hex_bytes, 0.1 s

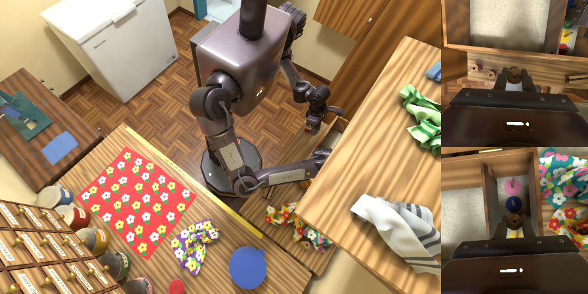R 453 950 241, 37 88 -29, -62 1 -78, 29. L 421 873 480, 26 94 -21, -62 -1 -79, 29. Base. Camera 1879, -3 91 41, 100 4 0

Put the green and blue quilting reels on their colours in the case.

7F17FF817800800800C47800800800800800800C59800800800
